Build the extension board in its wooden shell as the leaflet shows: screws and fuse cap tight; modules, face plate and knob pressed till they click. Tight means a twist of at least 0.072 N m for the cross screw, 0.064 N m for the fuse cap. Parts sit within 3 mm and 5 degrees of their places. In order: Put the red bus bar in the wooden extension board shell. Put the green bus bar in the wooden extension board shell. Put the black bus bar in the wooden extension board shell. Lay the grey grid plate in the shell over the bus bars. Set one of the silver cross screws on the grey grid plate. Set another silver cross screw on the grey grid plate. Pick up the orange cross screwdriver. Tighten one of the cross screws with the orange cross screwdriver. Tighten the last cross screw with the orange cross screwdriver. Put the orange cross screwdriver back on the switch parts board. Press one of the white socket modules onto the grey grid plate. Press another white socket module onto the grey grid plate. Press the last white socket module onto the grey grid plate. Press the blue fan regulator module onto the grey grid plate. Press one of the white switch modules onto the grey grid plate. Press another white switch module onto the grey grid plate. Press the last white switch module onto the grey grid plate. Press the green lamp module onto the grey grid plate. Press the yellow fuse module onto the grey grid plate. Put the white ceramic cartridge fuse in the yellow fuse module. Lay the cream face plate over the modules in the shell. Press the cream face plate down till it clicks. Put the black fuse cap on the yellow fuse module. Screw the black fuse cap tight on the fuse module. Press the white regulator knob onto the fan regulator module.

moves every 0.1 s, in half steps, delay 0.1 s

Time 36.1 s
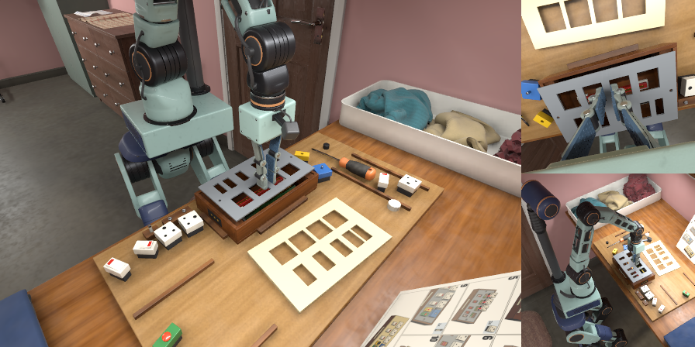C537 R500601377499600504426502433013e458469422

R500500500
R500504500
R500510500
R500512500
R500510500
R499506498
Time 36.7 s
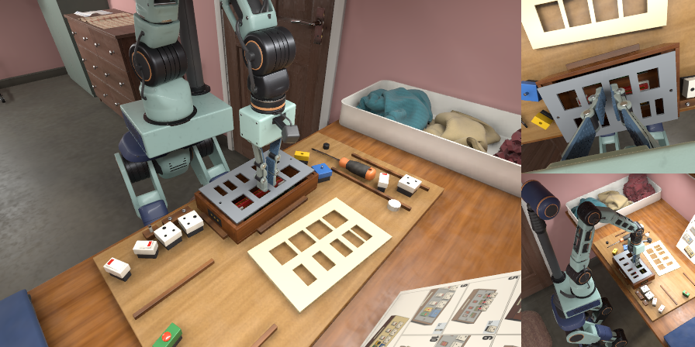C537 R500603377499600504426501432013e459470421

R499502493
R500500490498500501500
R500502497497500500500
R498504501496500498500
R500506503496500498500
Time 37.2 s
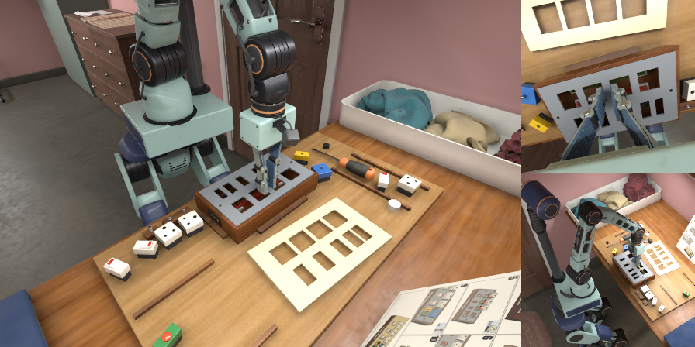C537 R500604376499600503426501433013e460470420

R500506503494500499500
hold
R500502500
hold
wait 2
R500502500500500500510
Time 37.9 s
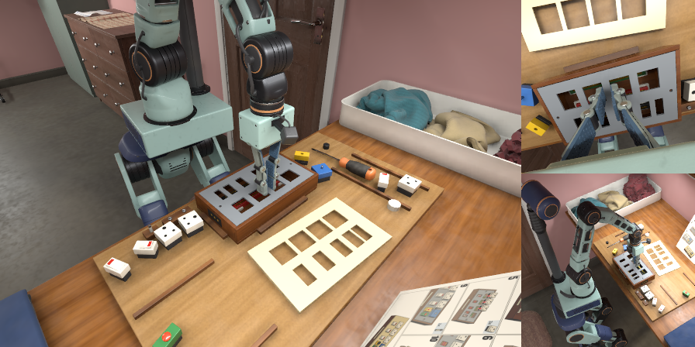C537 R500605377499600499426499432013e459470421

R500502500500500500509
hold
hold
hold
hold
R493480498
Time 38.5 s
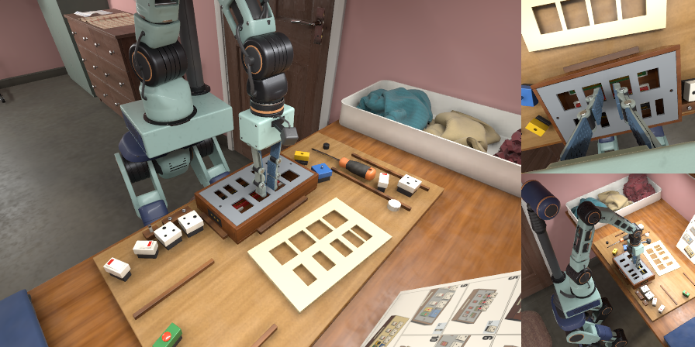C537 R500605377499600499426499432022e459470421

R479460494500500500495
R445464483
R409480472
R387492464502500499500
R381498463
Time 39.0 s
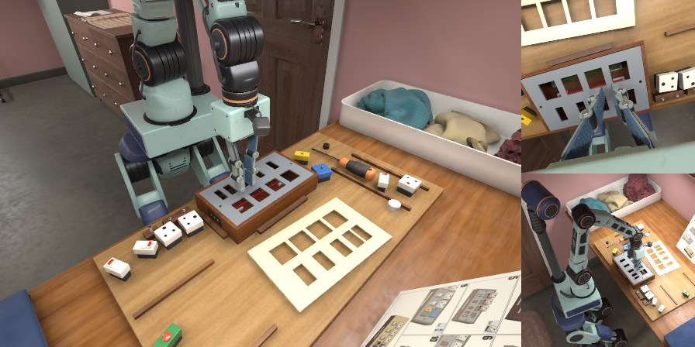C537 R482598371500600500426500432017e448466425

R378502463
R383502465
R392506467
R407512473
R437518480
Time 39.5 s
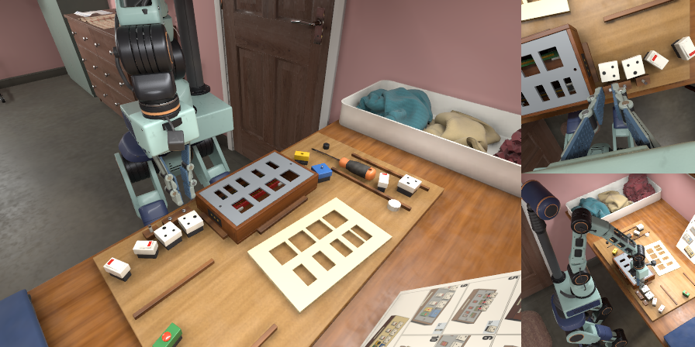C537 R452599362501600500426501432017e441466424

R464520488
R485514494
hold
hold
R502500499
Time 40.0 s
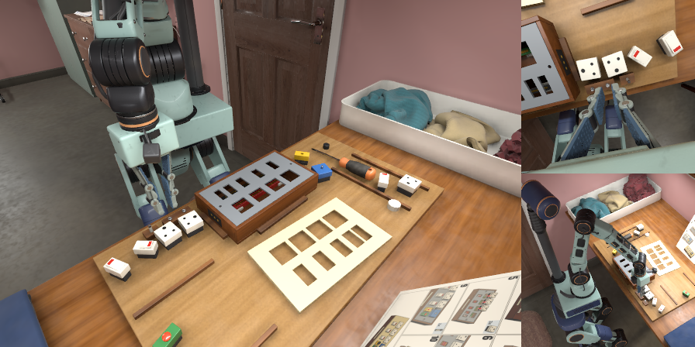C537 R447602361500600500426500432017e442467421

hold
hold
R501510502
R503520500
R502532499
R500536500e523512471
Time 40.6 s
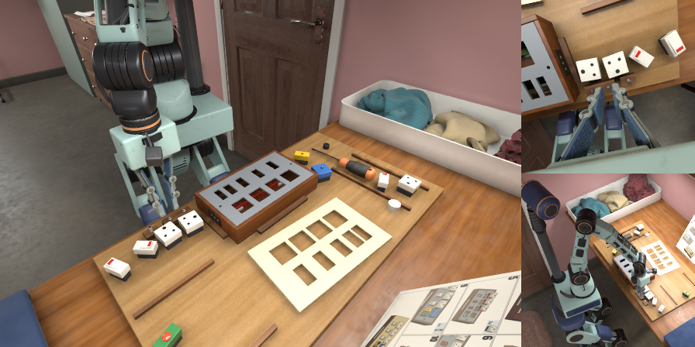C537 R447605361500600500426500432017e443468417

R500530500
R500518500
R498508501
R500502500
R500502500500500500491
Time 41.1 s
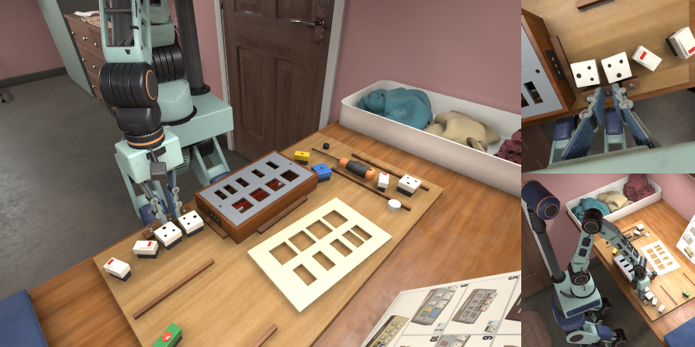C537 R447610361500600500426500432017e446469413

R500502500500500500491
R500502500500500500485
hold
hold
hold
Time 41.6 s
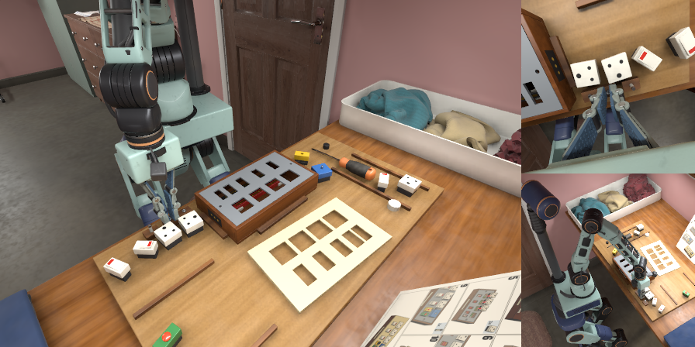C537 R447611361500600500426500432008e446469413

hold
hold
R500480500
R503458500
R521442503
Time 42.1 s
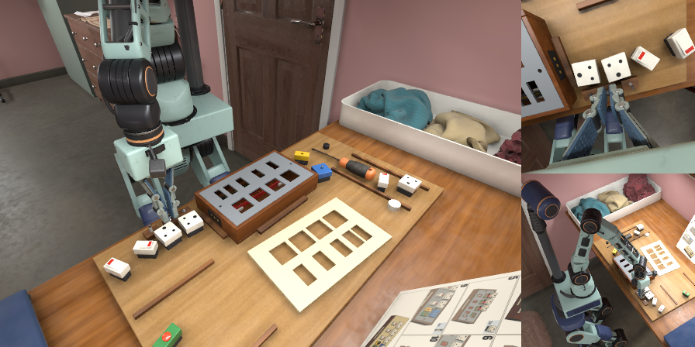C537 R447606361500600500426500432008e444468417

R542438504
R572454505
R593480506
R596500506
R580510506
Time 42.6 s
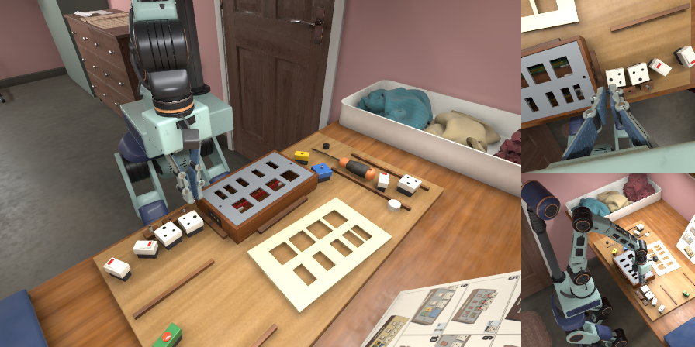C537 R467597362499600500426499432008e446467423

R555514504
R533518502
R513512500
R503504500
hold
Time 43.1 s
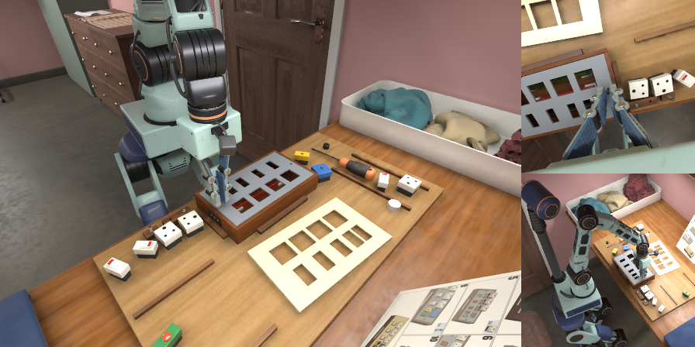C537 R475600363500600500426500432008e450468421

hold
hold
R500502500
R500504500
R500508500
R500510500
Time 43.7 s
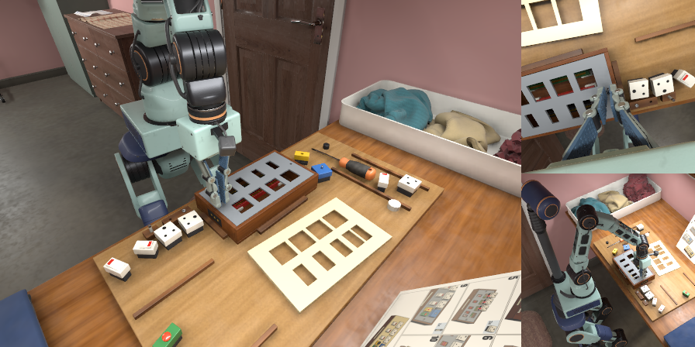C537 R475601363500600500426500432008e450468421

R500512500
R500510500
R500506500
R500500500
hold
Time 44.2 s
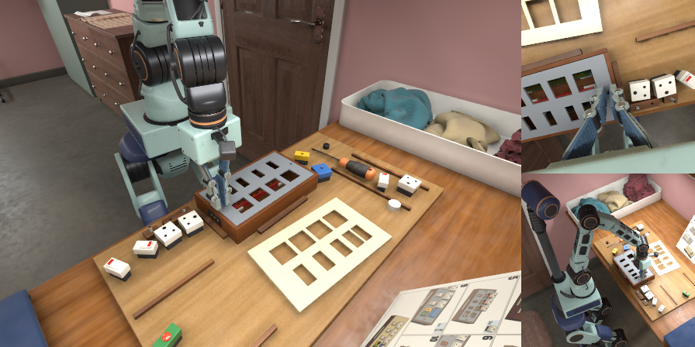C537 R475602363500600500426500432008e451469419

hold
hold
hold
hold
R500500500500500500510
R500500500500500500507
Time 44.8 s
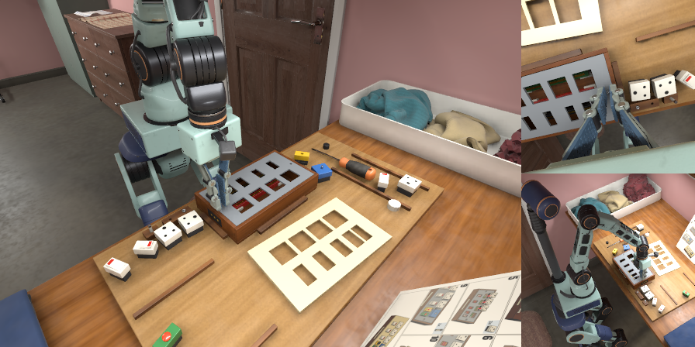C537 R475602363500600500426500432008e451468419

hold
hold
hold
hold
R494484502
R483468504500500500503
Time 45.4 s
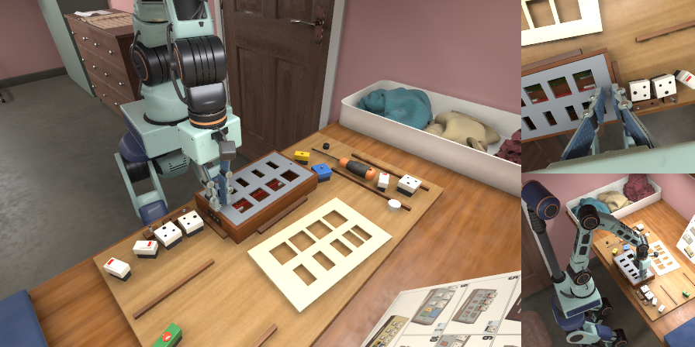C537 R475601363500600500426500432015e450468420

R455470509
R429484512
R421496514
R428504513
R448510509
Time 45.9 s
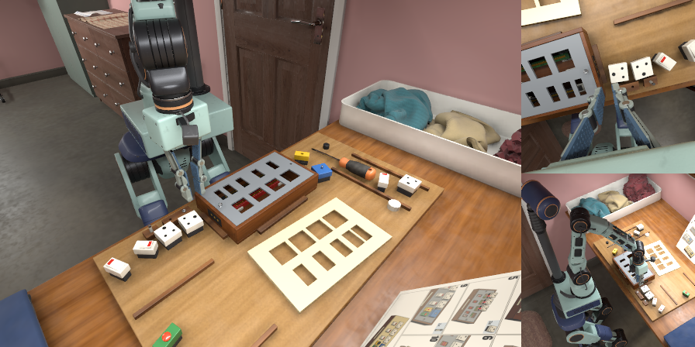C537 R459597366501600500426500432018e442466426

R468512506
R487508503
R497504500
hold
hold
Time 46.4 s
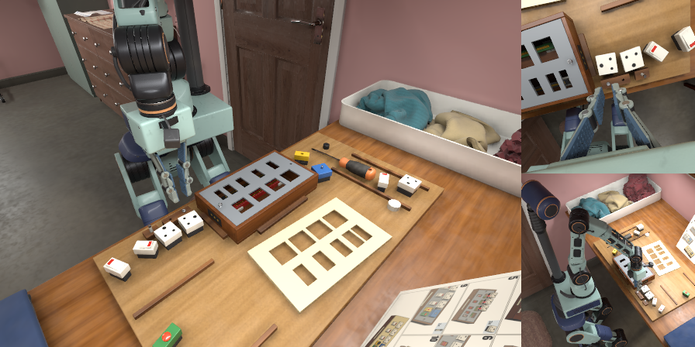C537 R453599367500600500426500432018e440465427

R500512500
R500528500
R500542500
R500546500
R500538500
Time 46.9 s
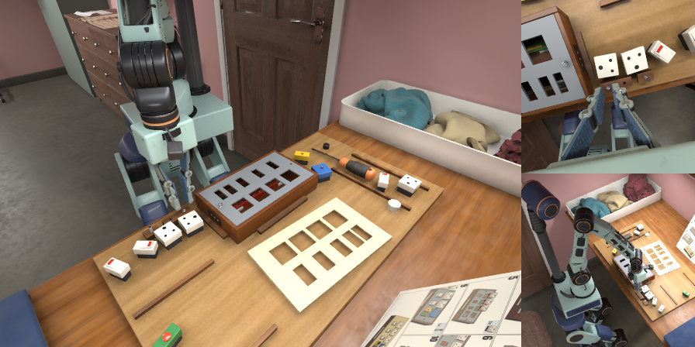C537 R454606367500600500426500432018e443466422

R500524500
R500512500
hold
R500502500500500500491
R500502500500500500491
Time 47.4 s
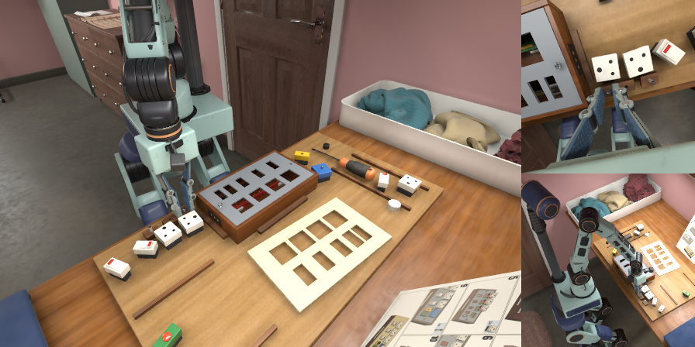C537 R453610367500600500426500433018e446468417

R500502500500500500491
R500500500500500500489
R500500500
hold
hold
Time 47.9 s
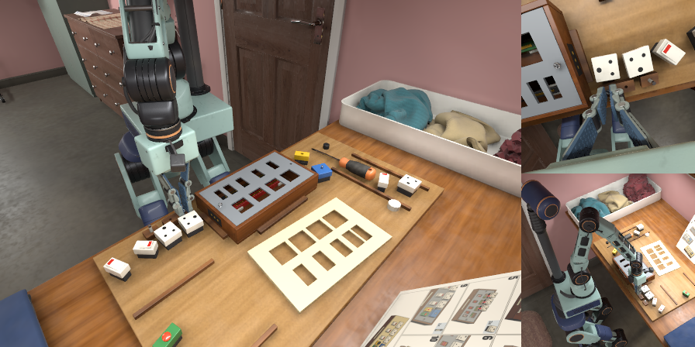C537 R453611367500600500426500433008e447468417

hold
hold
hold
R500478500
R504454502
R524438514
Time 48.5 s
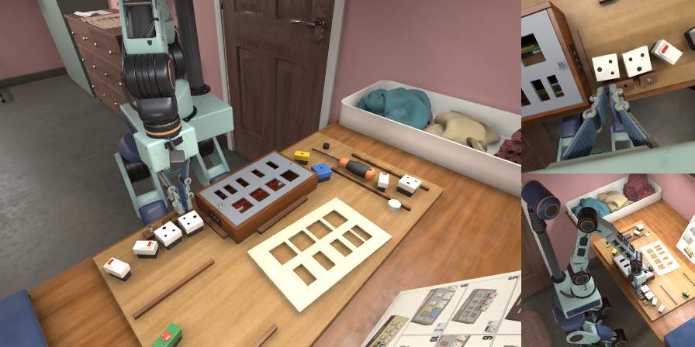C537 R454606367500600500426500432008e444467422

R549438527
R576458541
R595482551
R604496557
R604500557
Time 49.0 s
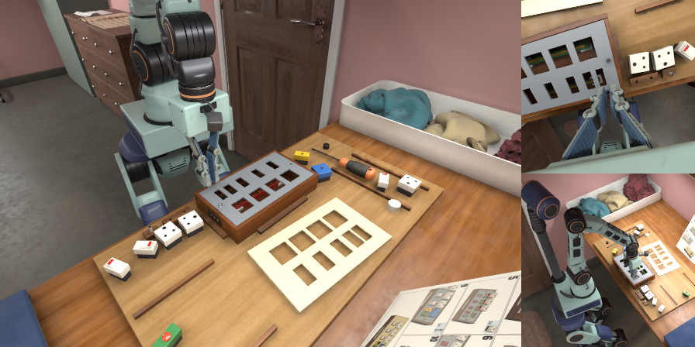C537 R472596377499600499426499433008e440465431

R603502555
R603502555
R604500557
R604500557
R595506551
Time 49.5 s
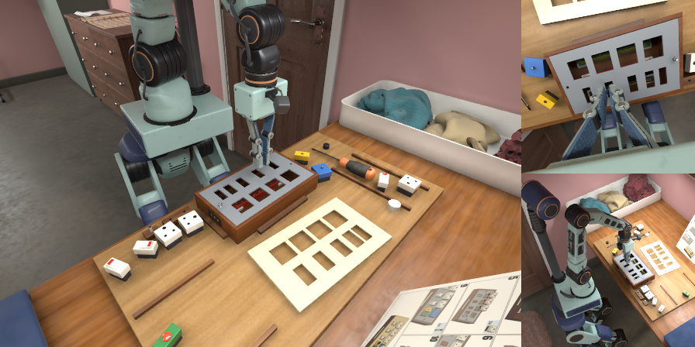C537 R500596392499600499426499433008e448466431

R580510543
R556516529
R531518516
R514512507
hold
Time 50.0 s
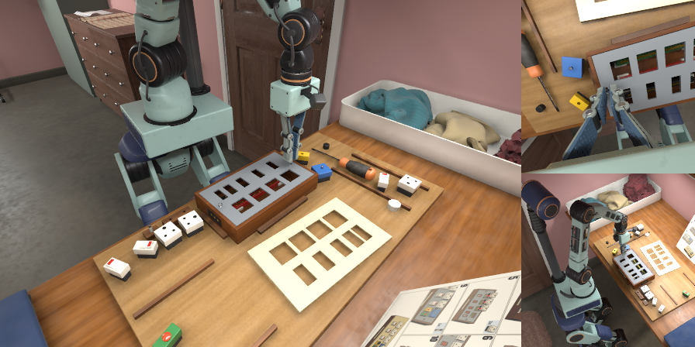C537 R516600400500600500426500433008e459469429

R500500500
hold
hold
R500502500
R500506500
R500510500
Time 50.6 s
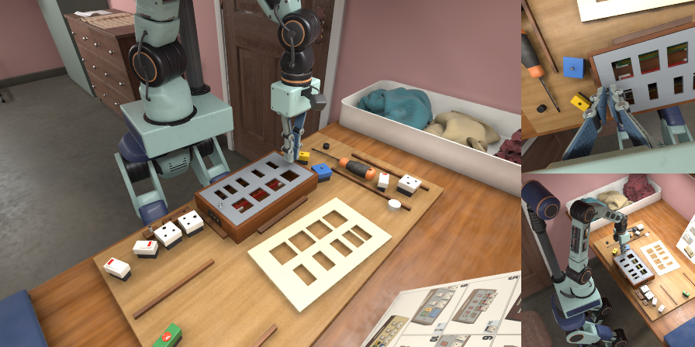C537 R517600400500600500426500433008e459469429

R500510500
R500510500
R500510500
hold
R500500500
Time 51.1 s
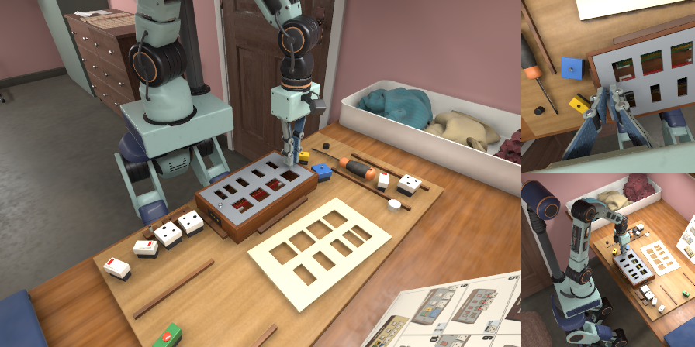C537 R517603401500600500426500433008e461469428

hold
hold
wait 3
R500500500500500500510
R500500500500500500507
hold
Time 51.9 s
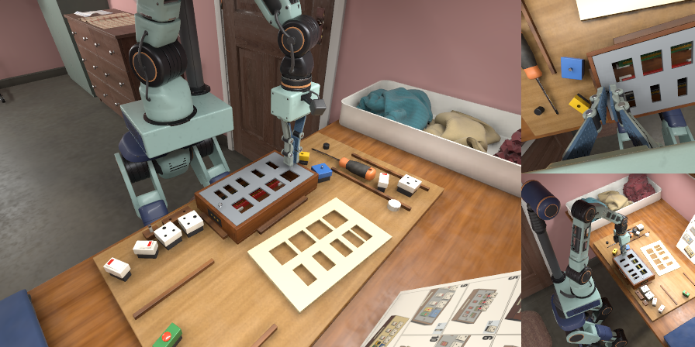C537 R517602401500600500426500433010e461469428

hold
hold
hold
R508484501
R521470503500500500523
R549472506
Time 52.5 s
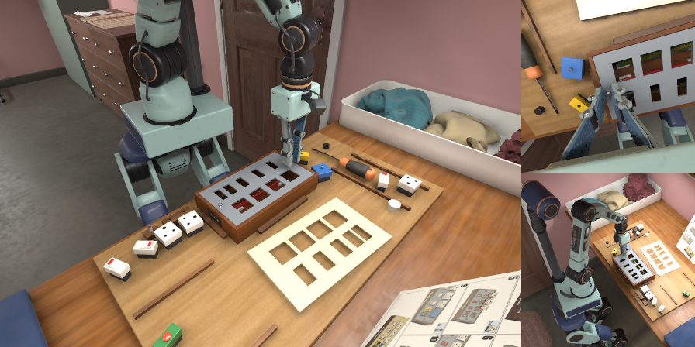C537 R518600401500600500426500433015e460469429

R577484509
R595494512
R601498512
R601500512
R601504512
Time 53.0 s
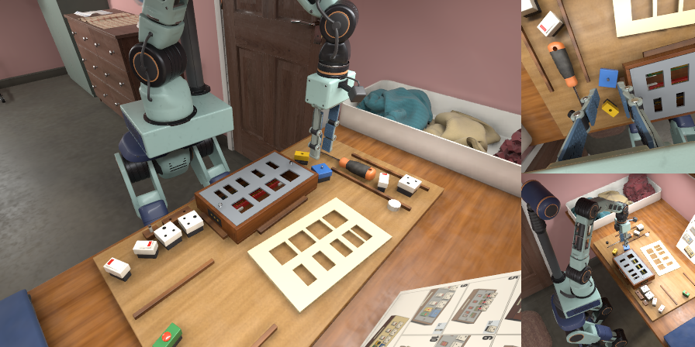C537 R541597403499600500426499433038e476476427

R588512512
R573518510
R549524506
R525524502
R507514499
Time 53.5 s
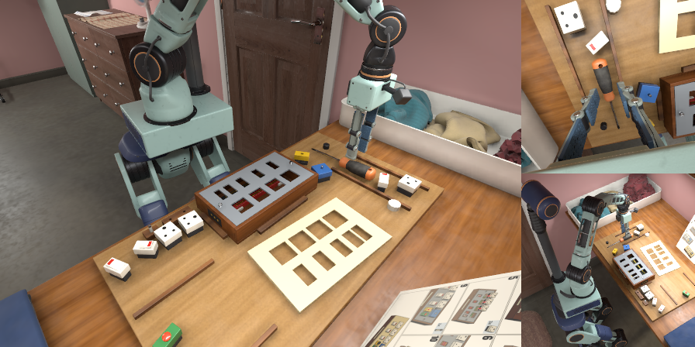C537 R560602406499600500426499433038e489485426

hold
hold
R500500500
R500502500
R500512500
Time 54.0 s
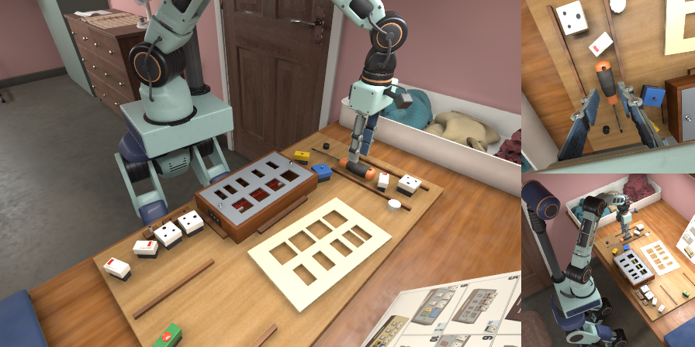C537 R561603406500600500426500433038e489485426

R500526500
R500540500
R500544500500502500500
R500536500
R500524500
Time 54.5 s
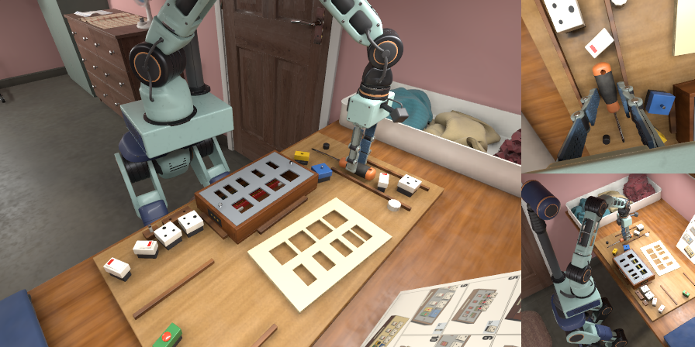C537 R561612406500600500426500433038e492488425

R500512500
hold
hold
R500500500500500500490
hold
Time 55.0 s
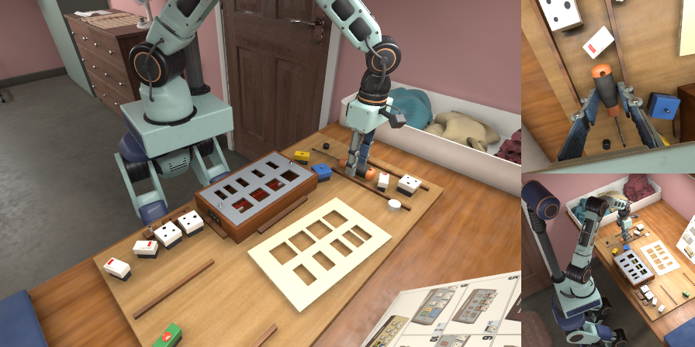C537 R561614406500600500426500433038e494489424

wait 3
R500500500500500500495
hold
hold
R500478500
R500452500
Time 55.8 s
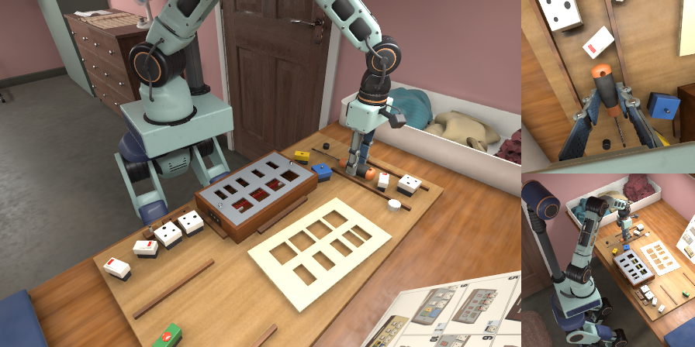C537 R561614406500600500426500433032e494489424

R500422500497500497500
R497406497493500495500
R493396485487500490500
R492396468483500486500
R484416440480500483500
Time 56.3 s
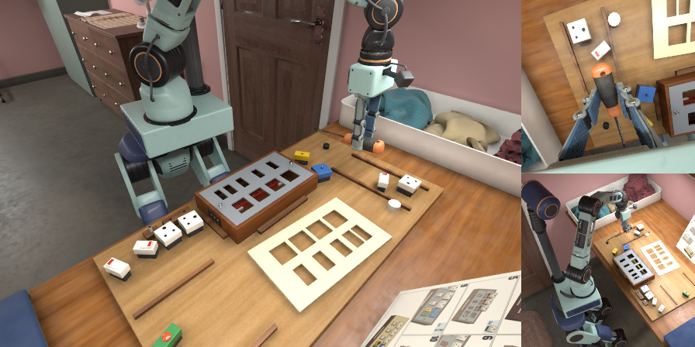C537 R560587402508599491426500433032e478477430

R477442413480500483500
R473470398480500483500
R470490392480500483500
R472502391479500481500
R470508392478500482500
